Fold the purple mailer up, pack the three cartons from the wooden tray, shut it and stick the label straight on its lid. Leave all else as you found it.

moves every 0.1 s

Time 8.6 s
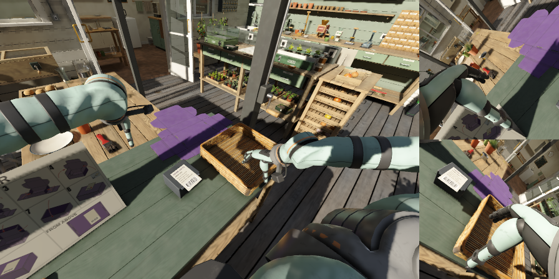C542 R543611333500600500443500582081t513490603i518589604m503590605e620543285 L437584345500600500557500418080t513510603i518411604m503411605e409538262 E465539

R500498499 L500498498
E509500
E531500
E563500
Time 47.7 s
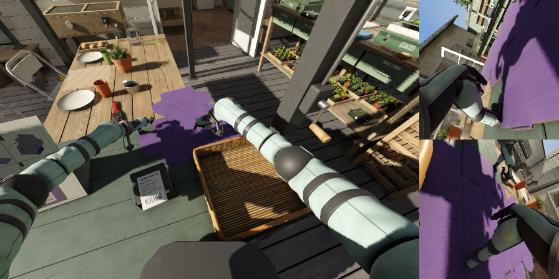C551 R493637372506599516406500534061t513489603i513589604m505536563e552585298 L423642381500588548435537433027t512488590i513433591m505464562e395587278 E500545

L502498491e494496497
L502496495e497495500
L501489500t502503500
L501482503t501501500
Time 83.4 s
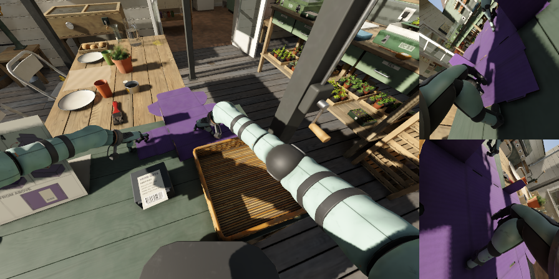C551 R492642374506598516407500536061t513489603i513590604m505536563e546583299 L422644356506599512434513426028t512489591i513433591m505464562e382570275 E500545

L503497501
L503494501
Ri502488503 L503490501
Rt508513503 L504485502t502500499
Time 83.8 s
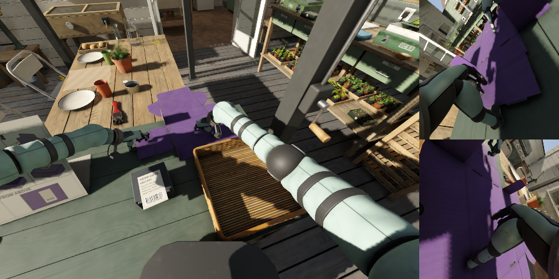C551 R492642374506598516407500536061t513489603i513589604m505536563e547584299 L423642357506599512434513426029t512490591i513433591m505464562e382568275 E500545

L506482503501500499500
Ri502488504 L510480504501500498500t502499499
Rt508512503 L514478505501500497500
L517477507501500497500
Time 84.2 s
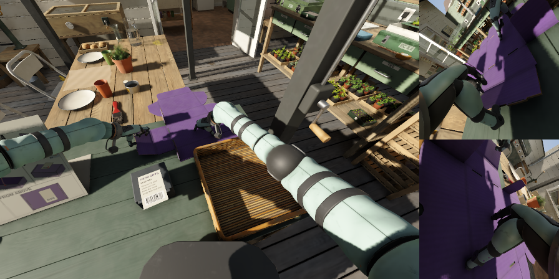C551 R493642374506598517407500536061t513489603i513589604m505536563e547584299 L425635358508599513434515426029t512490591i513433591m505464562e381564275 E500545

Rt508512503 L516479507501500497500t503498499
Rt507511503 L505484502500500501500
L492491495498500504500e497485499
L482505491498499503500t502499499
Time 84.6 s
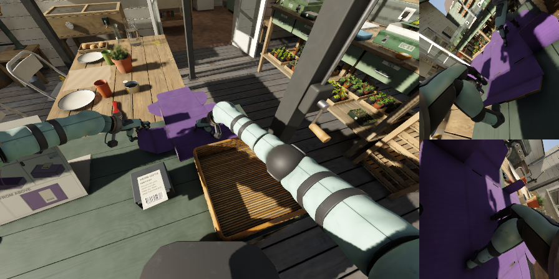C551 R492642374506598516407500536061t514489603i513588604m505536563e546583298 L427628358507599513434514426027t514488590i513433591m505464562e380559276 E500545

Rt506510502 L479516490
Ri501490503 L484526493t499501500
L491530496t498501500
L499525499
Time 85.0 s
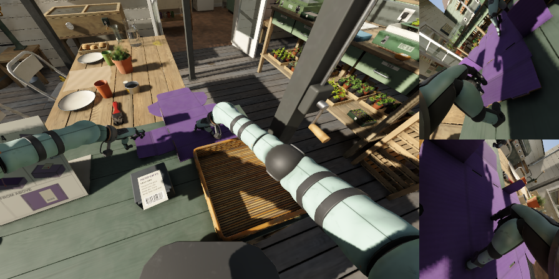C551 R492642374506598517407500536061t513488603i513588604m505536563e546583299 L420639355507599512435514426027t514488590i513433591m505464562e379566273 E500545

Ri502491503 L506517503500500501500t499501500
L513509506
L517502507
Rt506509503 L514498506
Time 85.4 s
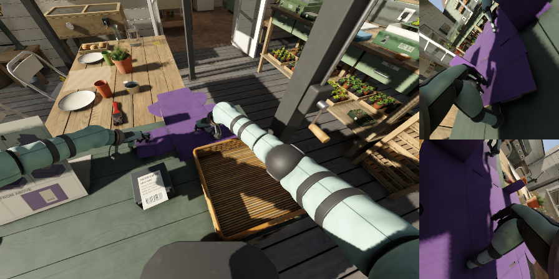C551 R492642374506598516407500536061t513489603i513588604m505536563e546583299 L424644357506599512434513426028t513489590i513433591m505464562e383569276 E500545

Rt506509502 L511494505
Ri502492502 L507489503
L505482503
L506478502501500498500e497486502
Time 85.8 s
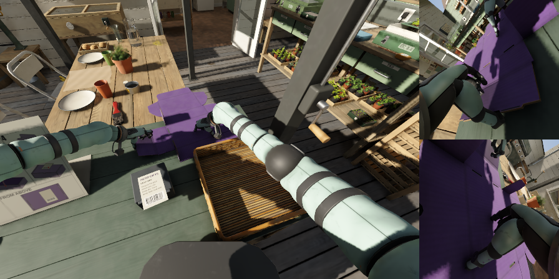C551 R492642374506598516407500537061t513488603i513587604m505536563e546583299 L427641359506599512435513426028t513489591i513433591m505464562e383566278 E500545

L508476503502500496500
Rt505509502i501494502 L510475504502500496500
L512474505501500496500
Rt505508502i502494502 L514474506501500495500
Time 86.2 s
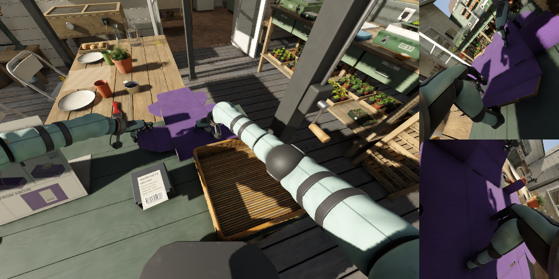C551 R492642374506598516407500537060t513489603i513588604m505536563e546583299 L431629360512598515436519426028t513489590i513433591m505464562e382561278 E500545

Ri502494502 L516475507502500495500
L518476508502500495500
L521476510503500495500
Ri502495502 L525479511503500494500
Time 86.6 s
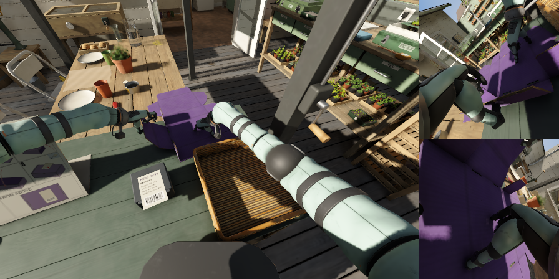C551 R492642374506598516407500537060t513489603i513588604m505536563e546583299 L439618364519596519437527427028t513489590i513433591m505464562e383558280 E500545

L528482512502500494500
L530485513502500496500t500499500
Rt505507501 L531488514502500497500e517497519
L530493514502500497500e518499518
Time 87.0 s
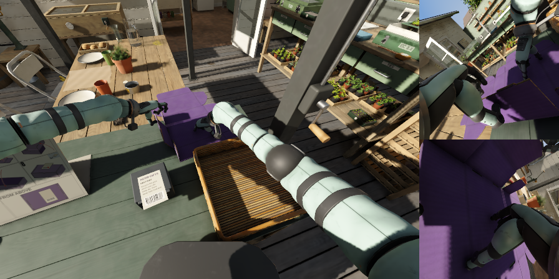C551 R492642374506598516407500537060t513489603i513588604m505536563e546583299 L452612370526594522439533428028t513489591i513433591m505464562e388557286 E500545

Ri502495501 L528496513501500497500e518501516
Rt505506501 L522499510501500498500
Rt505505501 L515500507
Rt504505500 L498496499500500500500
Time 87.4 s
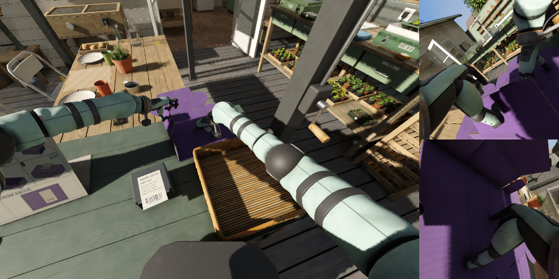C551 R492642374507598516407500537060t513489603i513588604m505536563e545583299 L461611374529593523440536429028t513488591i513433591m505464562e394558291 E500545

Rt504505500 L482490491499500501500
Rt504505500i501496501 L468486485499500503500t500501500
Rt505505500 L463484483499500503500
Rt504505501 L476489489499500502500
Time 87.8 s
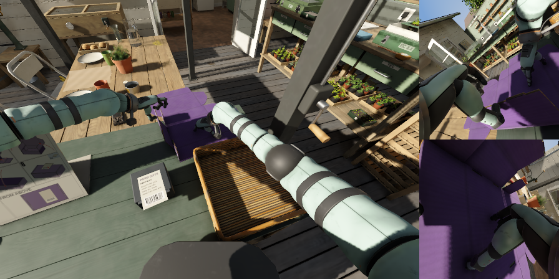C551 R492642374506598516407500537061t513488602i513588604m505536563e546583299 L449606369526594522439534428028t513489591i513433591m505464562e386554284 E500545

Rt504505501i502496501
Rt504505501i502497500 L500499500
Rt504506501i502498500
Ri502499500
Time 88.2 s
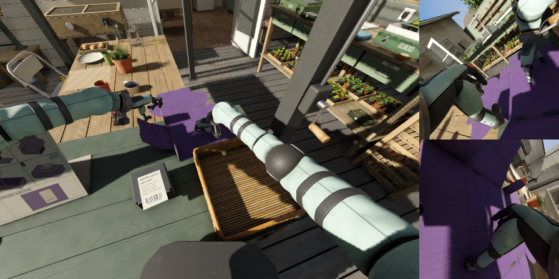C551 R492642374506598516407500537061t513489602i513588604m505536563e546583299 L447605368525594522439533428028t513489591i513433591m505464562e384553282 E500545

Ri502499500
Ri502499500
Rt504506502i502500500
Rt504507502
Ri502501499
Ri502501499
Ri503502499
hold
Ri502502499
hold
Ri502502498
hold
Ri502502498
Rt504506501i502503498
Rt504505501i502503498
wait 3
Ri501503498
Rt503504500
hold
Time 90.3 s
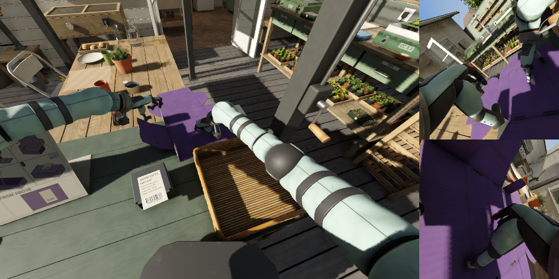C551 R492642374508598516407501537061t513490602i513591603m505536563e545583299 L447605368525594521439533428028t513489591i513433591m505464562e384553282 E500545

hold
Ri502503498
Rt504504501i502503498
Ri502503498
Ri502503498
Rt504505501i502503498
Ri502503498
Ri502503498
Ri502503498
Ri502503498
Ri502503498
Ri502503498
Ri502503498
Rt504505501i502503498
Ri502503498
Ri502502498
Ri502502498
hold
Ri502503498
Ri502503498
Ri502503498
Ri502503498
Ri502503498
Ri502502498
Ri502502498
Ri502502498
Rt504506501
Ri502503498
Ri502503498
Ri502503498
Ri502502498
hold
hold
hold
hold
hold
hold
hold
hold
hold
hold
hold
hold
hold
hold
Ri502502499
Ri502502499
hold
hold
hold
Ri502502499
Ri502502499
hold
hold
hold
hold
hold
hold
hold
hold
hold
hold
hold
hold
hold
Ri502501499
Ri502501499
Ri502501499
Ri502502499
hold
Ri502502499
Ri502502499
Ri502502499
Ri502502499
Ri502502499
Ri502502499
Ri502502499
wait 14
Rt504505501
hold
Lt500500501i500499502m500500501
Lt501504507i500494509m500499512
Lt502510512i502486513m499487531
Lt501517511i503482510m498462540
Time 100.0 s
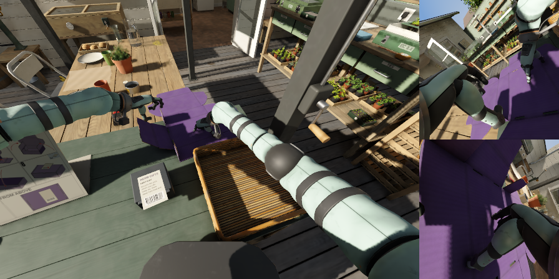C551 R492642374508598516407501537061t513490602i513591603m505536563e545583299 L447605368525594521439533428036t514493597i513425600m505463575e384553282 E500545

Lt498517506i504486504m499454530
Lt500512502i504493501m500460514
Lt499505500i502498500m500477502
Lm500489500
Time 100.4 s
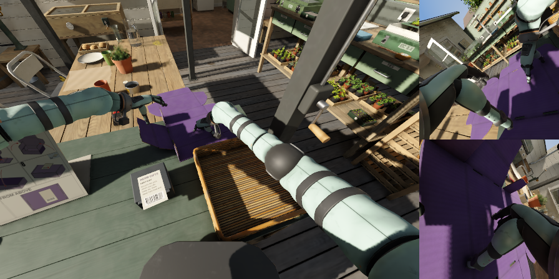C551 R492642374508598516407501537061t513490602i513591603m505536563e545583299 L447605368525594521439533428080t514510603i518411604m504415606e384553282 E500545

Lt499500500
hold
Ri502502499
Rt502506503i501500500 Lt500499500i500501500m500501499
R502498498t501509502i500493502 L507500493500504504500t500494501i500507501m500506500
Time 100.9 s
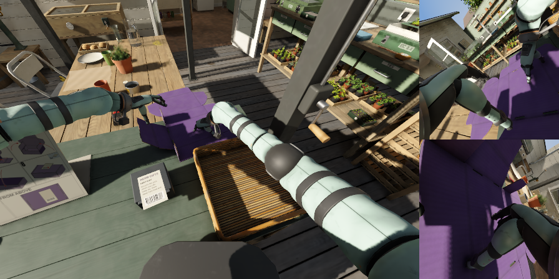C551 R492642374508598516407501537060t513490603i513590603m505536563e545583299 L447605367525595521438532428080t513509604i518414605m504411605e384553282 E500545

R502483498t501515496i500488497 L516501484501509510500t500489501i500512501m500512500
R499471500501503503500t500517487i500487495 L521500477501511514500t500485501m500512500e504480505
R497467501501507504500t499512487i500489489 L522498473501511515500t500487500m500512500e507479508
R501496498500500500500t499505492i500490488 L502499497500500500500t500489500i500505499m500512500
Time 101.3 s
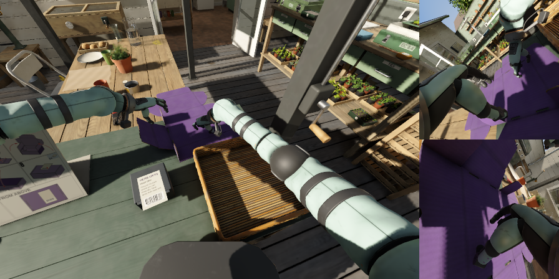C551 R492638373507599516407500537033t513509592i513573597m505536563e549584298 L450605363519596521431528433056t513494605i517425606m504426605e384550282 E500545

Rt500503497i500496494 Lt500488500i500508499m500512500
R500498498i500496496 Lt500494500i500510500m500507500
Rt500500501i500500501m500500499 L501498499t500496500i500506500m500505500
Rt500500501m500500498 Lt500497500i500505500m500503500
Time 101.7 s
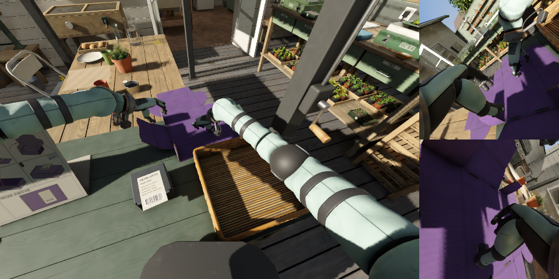C551 R492638373507599516407501537029t513511592i513568592m505536563e549584298 L450605363519596521431528433039t513487605i517434606m504435605e384550281 E500545

Rt499500499i500499499m500501500 Li500502500
Rt500501498 Lt501488498i500508499m500505499
Rm500500501 Lt500499500i500502500m500501500
R502493497 L505499495500502503500
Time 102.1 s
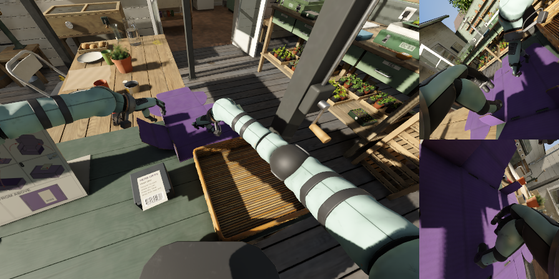C551 R492638373507599516407501537028t513511591i513567591m505537563e549584298 L450605363519596521431528433028t513480604i517439605m504439605e385550281 E500545

R503480495 L512500486501506508500
R503471494 L517500480501509511500
R502468495 L519500478501510513500
R500470497500502501500 L519500478501510513500
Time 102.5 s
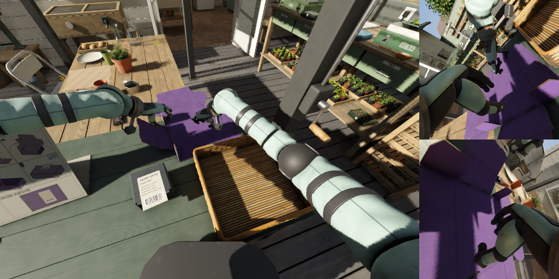C551 R493626372507599516407500538028t513511590i513567591m505537563e554584299 L457606355505598521419516443033t513484605i517438605m504438605e386546283 E500545

R497475499501506503500 L518501479500510512500
R495481501501509505500 L517503479500509512500
R494484503500511506500 L516506479501509511500
R493485504500511506500 L514515480501507509500
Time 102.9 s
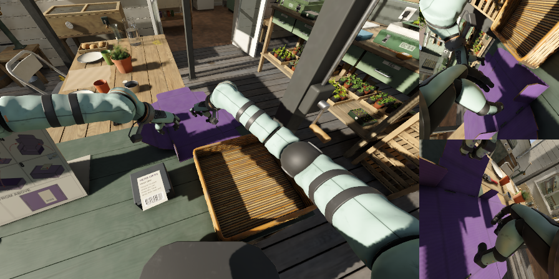C551 R490618373502599516414494550028t513511590i513567591m505537563e556583299 L463609346491597522411502455033t513484605i517438605m504438605e389544286 E500545

R492486505501511506500 L512528480
R492486505501512507500 L509528483
R492486505501512506500 L505514491
R492486505501512506500
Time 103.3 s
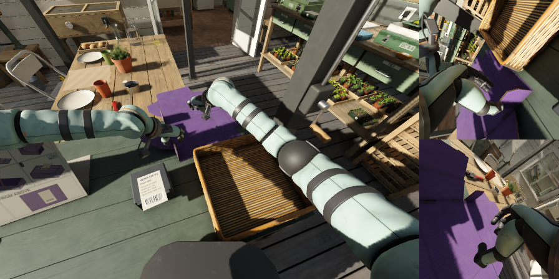C551 R486613376496599517425486565028t513511590i513567591m505537563e554582299 L466618341489597522410500456033t513484605i517438606m504438605e390550287 E500545

R491486505501512506500
R491486505501511506500
R492486506501511506500
R494488504501510505500
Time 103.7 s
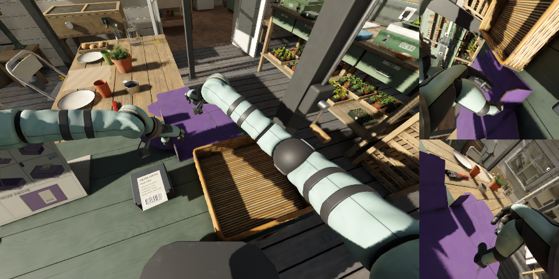C551 R482607379490598519439479576028t513511590i513567591m505537563e551581300 L466618341489597522410500456033t513484605i517438605m504438605e390550287 E500545

R497493501
R500497499501501501500
hold
hold
hold
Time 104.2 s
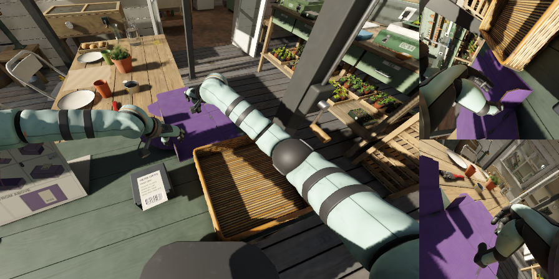C551 R481607379489597520441478578028t513511590i513567591m505537563e550581300 L466618341489597522410500456033t513484605i517438605m504438605e390550287 E500545

R503499499 L502499499 B500500501
R505498499 L504499499500501500500 B500500503
R506498499500501500500 L505499500 B500500505
R508499499500502500500 L506498500500501500500 B500500506
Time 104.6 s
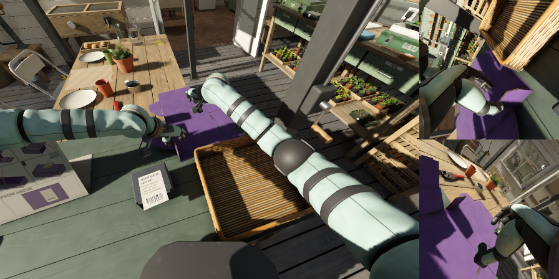C551 R483607379489597520442478578028t513511590i513567591m505537563e551581300 L467618342490597522410500457033t513484605i517438606m504438605e391550288 E500545

R509499499 L508498500500502500500 B500500507
R511498499500502500500 L509499500500502500500 B500500508
R513498500500502500500 L510499501500502500500 B500500510
R514498500500502500500 L511498501500502500500 B500500511
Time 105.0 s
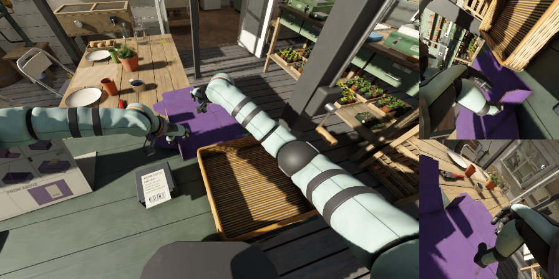C551 R488607380490597520444478580028t513511590i513567591m505537563e554582299 L471618343491597522408500460033t513484605i517438606m504438605e393550290 E500545

R515498499500503500500 L512498501500503500500 B500500513
R517498499500503500500 L513499501500503500500 B500500514
R518498500500503500500 L514499502500503500500 B500500515
R519499499500503500500 L515498502501503500500 B500500516
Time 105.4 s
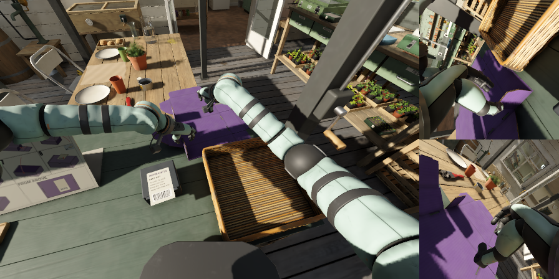C551 R495606380491597521448478582028t513511590i513567591m505537563e559584298 L476618344492597522407500464033t513484605i517438606m504438605e397551293 E500545

R521499499500503500500 L516498501501503500500 B500500517
R522498499500504500500 L517498501500504500500e515499510 B500500519
R523498498500504500500 L518499501500504500500 B500500520
R523498498500504500500 L519499501500504500500 B500500520
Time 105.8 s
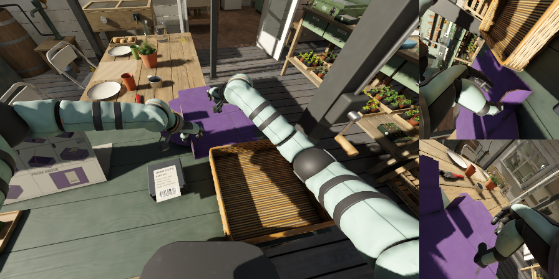C551 R504606380492597521453478585028t513511590i513567591m505537563e565587296 L484618345493597523405500470033t513484605i517438606m504438605e403551297 E500545

R525499498500504500500 L519498501500504500500 B500500520
R525499497500504500500 L520498501500504500500 B500500522
R526498497500505500500 L521498500501505500500 B500500523
R527498496500505500500 L521498499501505500500 B500500523
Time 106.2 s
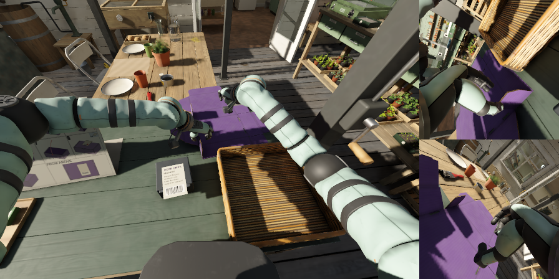C551 R515606379493597522459477588028t513511590i513567591m505537563e572589294 L492618346494597524403500476033t513484605i517438606m504438605e410551301 E500545

R526499495500505500500 L521498500500504500500 B500500523
R527499495500505500500e518501494 L522499499500505500500 B500500524
R528499495500505500500 L522499498500505500500 B500500524
R527498495500505500500 L522498498500505500500 B500500524
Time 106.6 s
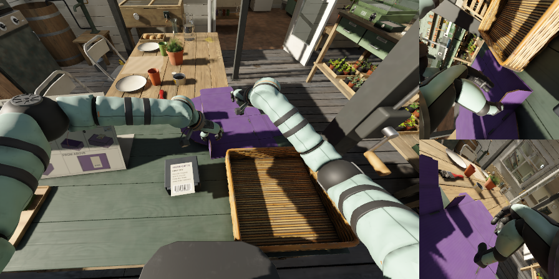C551 R527607378495597522465477591028t513511590i513567591m505537563e580591290 L502618346496597524401500483033t513484605i517438605m504438605e417553304 E500545

R527498494500505500500 L522498498500505500500 B500500524
R527498493500505499500 L522499498501505499500 B500500525
R527499492500505499500 L522499497501505499500 B500500525
R526499492500505500500 L521498497500505500500 B500500524
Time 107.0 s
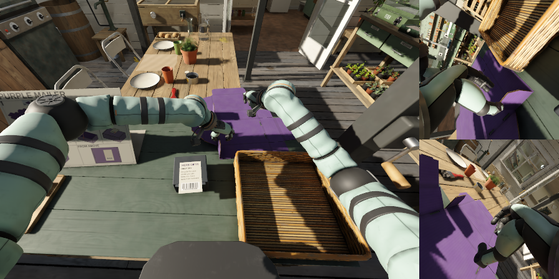C551 R540607375497597523472477593028t513511590i513567591m505537563e588592286 L512618345498597524400500491033t513484605i517438605m504438605e425554306 E500545

R526498492500504500500 L521498496500504500500 B500500524
R526498492500504500500 L521499496500504500500 B500500524
R525498491500505500500 L520498496500505500500 B500500523
R524499491499505500500 L519498495501505500500 B500500522
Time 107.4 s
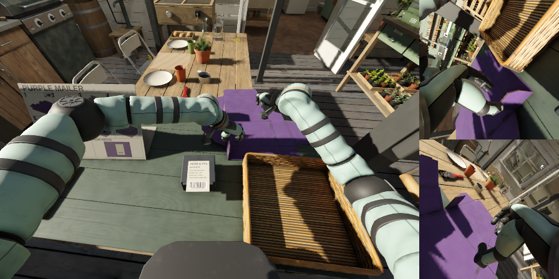C551 R550606372498597523478477595028t513511590i513567591m505537563e594593282 L520618344499597524400500497033t513484605i517438606m504438605e433556306 E500545

R523499491499504500500 L518499495501504500500 B500500522
R522498491500504500500 L518499495500504499500 B500500522
R521498490500504500500 L517498495500504499500 B500500521
R520498490500504500500 L516498495500504500500e517501500 B500500519
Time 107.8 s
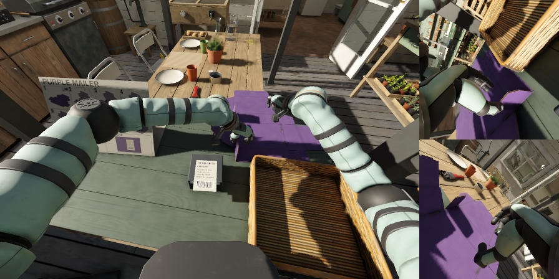C551 R561607368499597522485478596028t513511590i513567591m505537563e600594276 L529618343501597524400500504033t513484605i517438605m504438605e440558307 E500545

R518498491500504499500 L515498495500504500500 B500500518
R517498491500504499500 L515498494500504500500 B500500518
R517498491500504500500 L514498494501503500500 B500500517
R515499491500503500500 L512498495501503500500 B500500516
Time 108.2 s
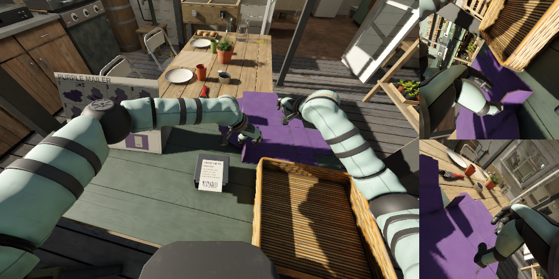C551 R569607365501597523490478597028t513511590i513567591m505537563e605594271 L536618341502597524400499510033t513484605i517438606m504438605e447558307 E500545

R513498492500503500500 L511499495500503499500 B500500515
R512498493500503500500 L510499495500502499500 B500500513
R511498493500502500500 L509498495500502500500 B500500511
R510498493500502499500 L508498496500502500500 B500500510
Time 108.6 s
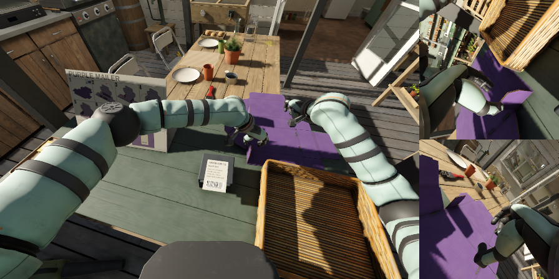C551 R575607362502597522494478597028t513511590i513567591m505537563e608594268 L541618339503597524401500514033t513484605i517438606m504438605e451559306 E500545

R508498494500502499500 L507498496500502500500 B500500510
R506498495 L505498497 B500500508
R505498496500501500500 L504498497500501500500 B500500506
R504498497 L503499497 B500500505
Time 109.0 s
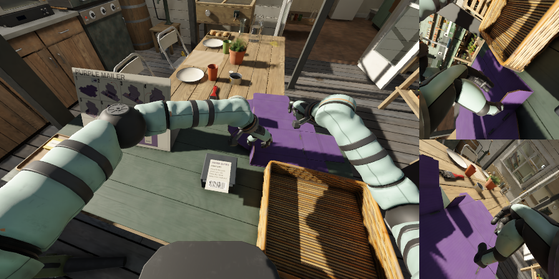C551 R578606360502597522496478597028t513511590i513567591m505537563e610594266 L544618338504597524401500516033t513484605i517438606m504438605e454560305 E500545

R502498497500501500500 L501499498501501500500 B500500504
R501498498 L500498498
hold
hold
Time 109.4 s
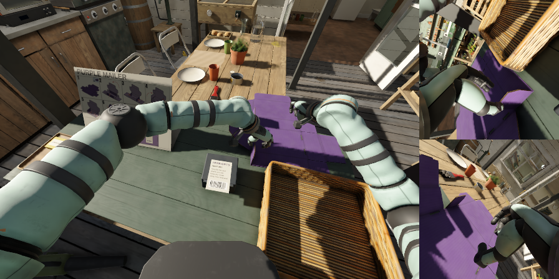C551 R579606360503597522497478597028t513511590i513567591m505537563e610593265 L544618338504597524401500516033t513484605i517438605m504438605e454560305 E500545

L498508499t500498500i500502500m500502500
L498517499t500495500i500506500m500505500
L498520499m500505500
L497520499t500495500i500506500m500505500
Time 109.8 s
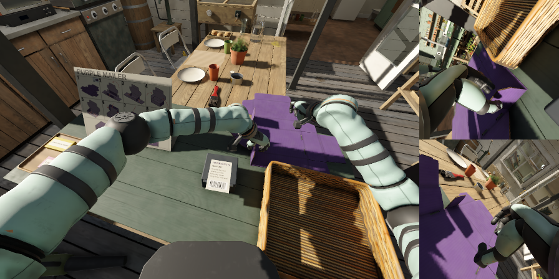C551 R578607360503597522497478597028t513511590i513567591m505537563e610593265 L544626338504597524401500516024t513480605i517443606m504442605e455564304 E500545

L497520499500500499500t500495500i500506500m500505500
L497518499t500495500i500506500m500505500
L498510498t500495500i500506500m500505500
Lt500495500i500506500m500505500
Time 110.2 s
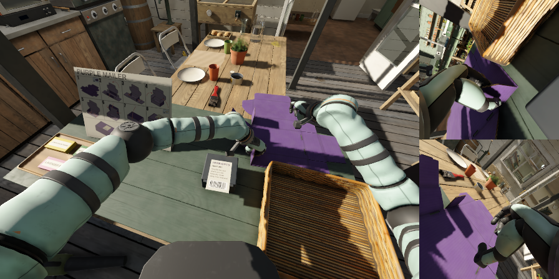C551 R578606360503597522497478597028t513511590i513567591m505537563e610593265 L543632338504597524401500516014t513475605i517449606m504447605e455570302 E500545

L499499499t500495500i500506500m500505500
Lt500495500i500507500m500505500
Lt500495500m500506500
L497498499t500495500i500504499m500506500
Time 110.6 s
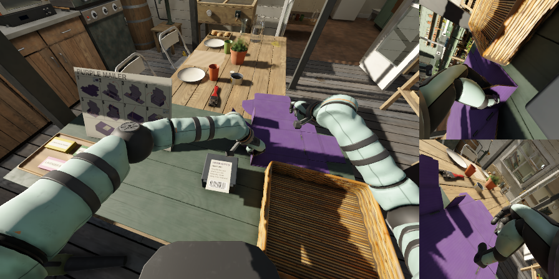C551 R578606360503597522497478597028t513511590i513567591m505537563e610593265 L543632338504597524401500516001t513469605i518456606m504454606e455570302 E500545

L486498504500501500500t500498499i500503499m500501499
L474498509500502500500t501488495i499510496m500502498
L469498511500503500500t502477489i498517492m500506496
L468498511500504500500t504470484i498522489m500509495
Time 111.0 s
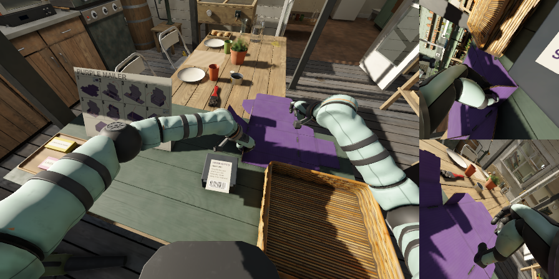C551 R578606360503597522497478597028t513511590i513567591m505537563e610593265 L533632343505597524402500520000t513467604i518457606m503455605e448571303 E500545

L468498511500504500500t504472485i498521489
L469498511500503500500m501509495e481501501
L469498510500503500500e483500501
L469498511500503500500
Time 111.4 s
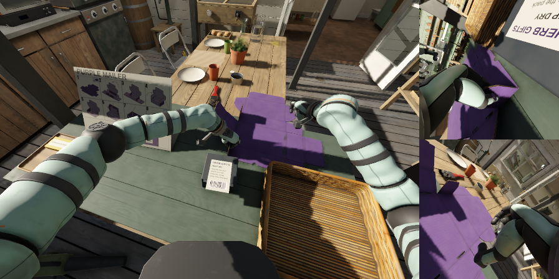C551 R579606360503597522497478597028t513511590i513567591m505537563e610593265 L521632347506597524403501524000t512467604i518458606m503456605e438572303 E500545

L469498511500503500500
L468499511500503500500
L468498511500503500500
L469498511500503501500
